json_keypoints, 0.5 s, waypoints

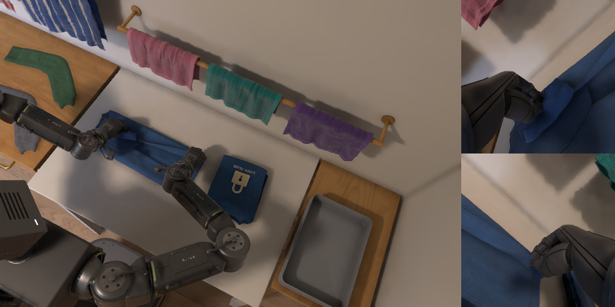R 564 -156 830, 33 0 -94, 94 0 33, 0, tips 15 37 103, 18 49 106, 4 47 105, -11 42 102, -23 43 92. L 527 129 838, 33 0 -94, -94 0 -33, 0, tips 12 -43 100, 18 -50 105, 2 -50 105, -10 -45 102, -23 -47 91. Base. Camera 107 -426 1999, 41 12 -90, 44 -90 8
{"right": {"points": [523.9, -156.2, 942.8, 554.3, -156.4, 826.3, 573.1, -156.5, 832.9], "thumb": [14.8, 37.2, 102.6], "index": [18.3, 49.2, 106.1], "middle": [4.0, 46.6, 105.0], "ring": [-10.5, 41.7, 101.9], "little": [-23.2, 43.3, 92.0]}, "left": {"points": [487.8, 129.3, 951.1, 517.7, 129.1, 834.5, 536.6, 129.1, 841.0], "thumb": [11.6, -43.4, 99.8], "index": [18.0, -50.1, 105.4], "middle": [2.4, -49.5, 104.5], "ring": [-10.4, -45.3, 102.2], "little": [-23.3, -46.7, 91.5]}, "base": [0.0, 0.0, 0.000]}

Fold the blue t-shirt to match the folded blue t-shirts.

{"right": {"points": [526.8, -156.2, 946.6, 536.7, -156.1, 825.3, 576.1, -156.3, 835.4], "thumb": [12.8, 21.1, 104.2], "index": [17.5, 57.3, 105.0], "middle": [3.2, 57.3, 104.8], "ring": [-10.6, 57.4, 101.9], "little": [-22.6, 57.5, 91.4]}, "left": {"points": [490.1, 130.0, 955.6, 497.6, 129.9, 833.8, 541.0, 129.6, 844.6], "thumb": [12.5, -19.3, 104.2], "index": [17.8, -59.2, 105.2], "middle": [3.4, -59.3, 105.4], "ring": [-10.4, -58.9, 102.2], "little": [-23.4, -61.2, 91.5]}, "base": [0.1, 0.0, 0.000]}
